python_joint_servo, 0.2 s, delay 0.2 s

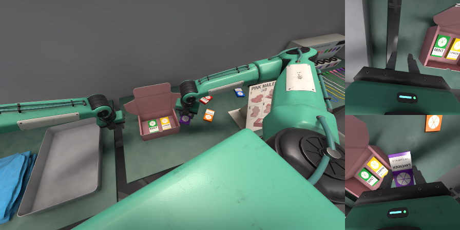R joints 92 63 -112 129 68 -78 115, 454 -309 146, 13 -13 -98, -71 -70 0, 55. L joints 97 22 -116 103 81 -62 71, 565 46 135, 16 -5 -99, -22 -98 1, 30. Torso joints 680. Base. Head -29 52. Camera 122 -38 684, 54 -30 -79, -48 -88 0
right.servo_j([1.604, 1.107, -1.951, 2.247, 1.182, -1.362, 1.999])
right.gripper.move(0.055)
left.servo_j([1.685, 0.391, -2.025, 1.804, 1.406, -1.074, 1.246])
left.gripper.move(0.030)
torso.move(0.680)
base.move(0.000, 0.000, 0.000)
head.move(-0.501, 0.900)

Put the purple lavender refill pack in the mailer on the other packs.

right.servo_j([1.596, 0.815, -1.927, 2.088, 1.224, -1.275, 1.642])
right.gripper.move(0.051)
left.servo_j([1.685, 0.391, -2.025, 1.805, 1.406, -1.074, 1.247])
